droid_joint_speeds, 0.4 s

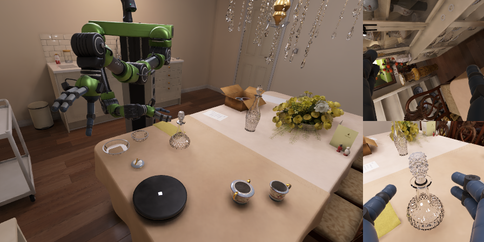R joints -45 19 92 82 -104 29, 306 318 236, -25 93 -27, 97 26 0, 81, tips 0 -50 146, 12 49 147, -12 49 147. L joints -6 78 44 -4 -108 5, 906 155 478, 82 3 -58, -58 3 -82, 126, tips 0 75 145, 12 -74 147, -12 -74 147. Torso joints 572. Camera 1352 495 735, -89 -8 -45, -11 99 5

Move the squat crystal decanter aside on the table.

[0.00, 0.00, -0.01, 0.00, 0.00, -0.01, 0.35, 0.000, 0.000, 0.000, 0.000, 0.000, 0.000, 0.000, 0.000, 0.000, 0.00, 0.00, 0.00, 0.00, 0.00, 0.00, 0.00, 0.000, 0.000, 0.000, 0.000, 0.000, 0.000, 0.000, 0.000, 0.000, -0.088]
